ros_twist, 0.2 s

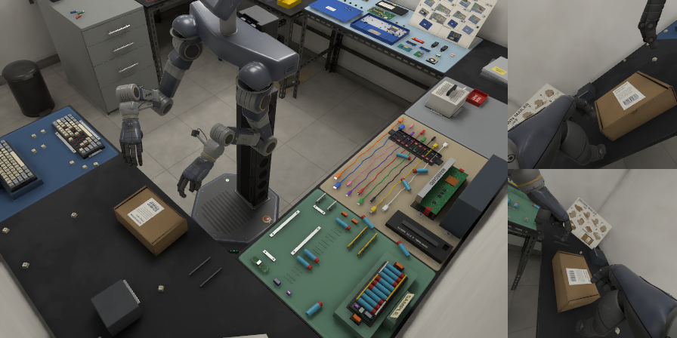R 470 10 984, 11 19 -98, 51 83 22, 73, tips 15 3 125, 21 91 125, 4 91 126, -13 91 122, -27 92 108. L 399 237 946, 27 5 -96, -95 -17 -28, 52, tips 15 -14 125, 24 -80 126, 7 -80 126, -10 -40 66, -21 -39 60. Base. Camera 815 1048 2075, -44 -49 -75, -77 64 3

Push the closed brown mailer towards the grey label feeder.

finished: true
